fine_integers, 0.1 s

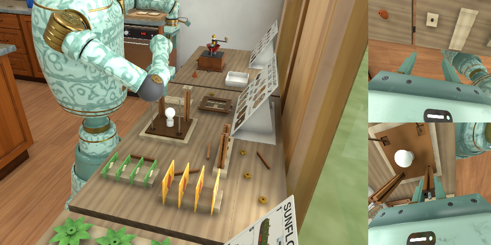R 307 30 945, 0 -1 -100, -99 17 0, 22. L 304 401 1041, 2 1 -100, -24 -97 -1, 64. Base. Camera 502 -1088 1468, -7 86 -51, 99 10 3
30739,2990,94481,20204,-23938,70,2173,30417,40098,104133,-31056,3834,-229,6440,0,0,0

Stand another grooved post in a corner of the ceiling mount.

30956,2899,94346,20352,-24110,-9,0,30468,40056,104132,-31050,3831,-218,6440,0,-8,1
